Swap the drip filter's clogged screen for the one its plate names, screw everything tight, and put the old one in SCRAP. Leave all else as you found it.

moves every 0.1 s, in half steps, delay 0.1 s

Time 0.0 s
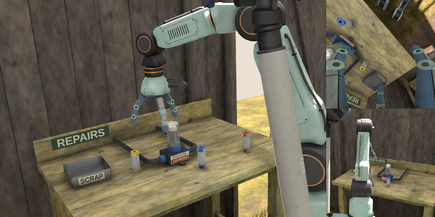C516 R489587527499600500431500428142t500418647i571541647m429541647e559510477

hold
B505502500
B518506500
B532510501
B539513501
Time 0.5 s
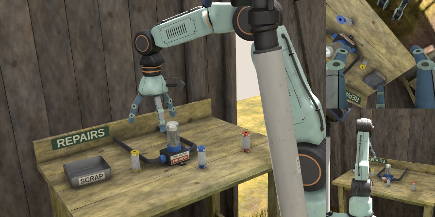C516 R485586528499600501431499428142t500418647i571541647m429541647e556510478

B535512501
B523508500
hold
hold
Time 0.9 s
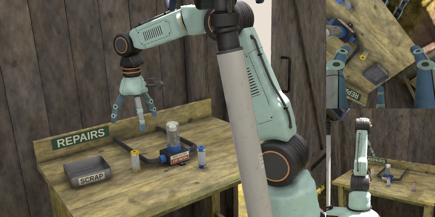C516 R470587535500600500431500428142t500418647i571541647m429541647e542511485

hold
hold
hold
hold
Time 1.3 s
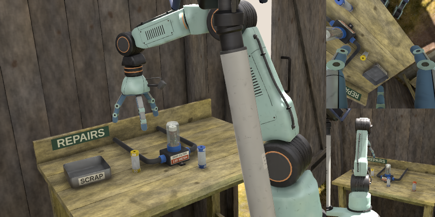C516 R472587534499600500431500428142t500418647i571541647m429541647e543510485

hold
R509502514500542500500t500511500i491495500m509495500
R519506530500586500500t500512500i490494500m510494500
R532510550500602500500t500510499i491495499m509495499
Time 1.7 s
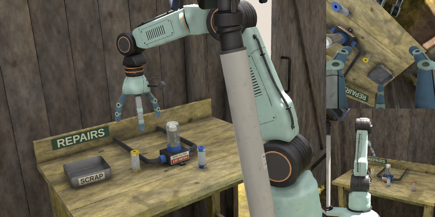C516 R473587536499600500417499444135t500425647i565538647m435538647e543511485

R542514566500602500500t500507499i491495499m509495499
R547516575502602499500t500506500i490494500m510494500
R550516578501604497500t500506500i489494500m511494500
R551514580499604498500t500506500i489494500m511494500
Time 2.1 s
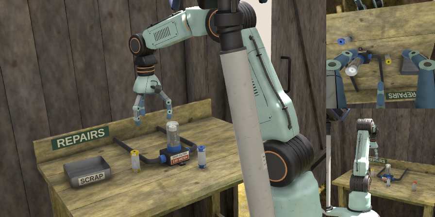C516 R482590551499600500402499518109t500435647i553531647m447531647e543512489

R551516580500602500500t500507500i490494500m510494500
R549516576502602499500t500508500i490494500m510494500
R545514571502602499500t500508500i490494500m510494500
R541512564502602499500t500509500i496497500m504498500
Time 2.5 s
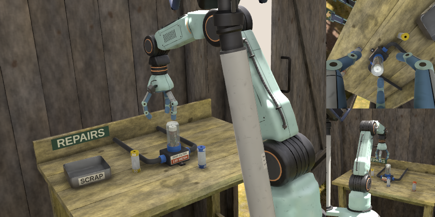C516 R493593568500600500443500582084t500444646i541523647m459523647e542515496

R533512552502600499500t500509500i496498500m504498500
R523508537501602497500t500511500
R514504523502596499500t500507500i488493498m512493498
R508502510502558499500i499499500m501499500
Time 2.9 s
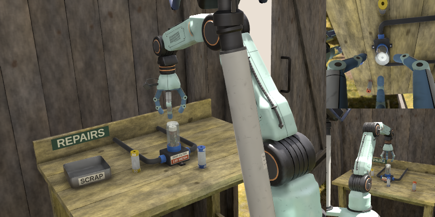C516 R500595578500600500515500599068t500457647i535521647m465521647e541518503

R503500503500522500500t500502500
Rt500501500i505503501
hold
R500500500500504500500
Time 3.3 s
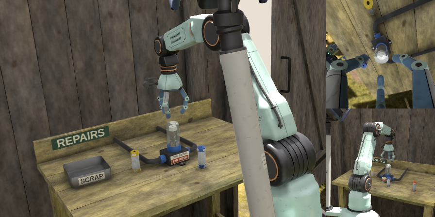C516 R500596579500600500533500594065t500459647i535520647m466520647e541518504

R500506500500538500500
R501514502502574499500
R501522502502588499500
R499530503500592500500
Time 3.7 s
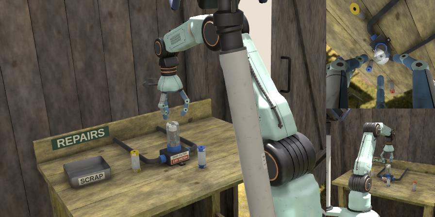C516 R500598579500600500565500576065t500459647i535520647m465520647e541518504

R501536502500594500500
R501540502502592499500
R501538502502592499500
R500532500500594500500
